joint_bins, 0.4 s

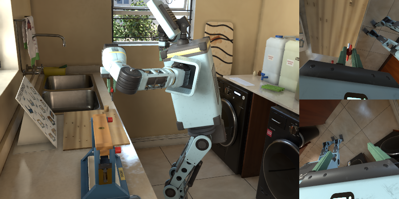R joints 136 86 -81 134 -59 116 -125, 248 -376 294, 0 0 -100, 0 -100 0, 110. L joints 112 63 -77 121 103 -105 -1, 378 296 227, 0 0 -100, -87 -49 0, 17. Torso joints 484. Base. Camera -174 1678 666, 23 -92 -31, -97 -25 3

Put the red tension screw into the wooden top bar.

128 128 128 128 128 128 128 255 130 181 143 134 136 110 84 0 128 128 128 128
